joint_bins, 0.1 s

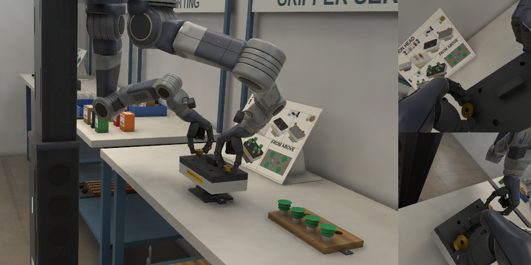R joints 57 76 -115 95 113 -58 -88, 354 -158 126, 0 1 -100, -38 92 1, 29, tips 15 24 124, 24 67 126, 7 69 125, -10 41 66, -21 39 59. L joints 54 20 -113 115 -15 -90 64, 357 38 126, 0 -1 -100, -100 -5 0, 29, tips 15 -24 125, 24 -69 125, 6 -68 125, -10 -40 66, -21 -39 60. Torso joints 731. Base. Camera -359 -1336 514, 45 87 -21, 89 -45 6

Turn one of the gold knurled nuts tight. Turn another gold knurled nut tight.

123 127 130 124 129 120 119 59 128 126 128 128 126 128 128 127 128 128 128 128 128 128 128 121 118 139 125 118 123 129 64 128 130 128 128 129 128 128 129 128 128 128 128 128 128 128 128 128 128 128
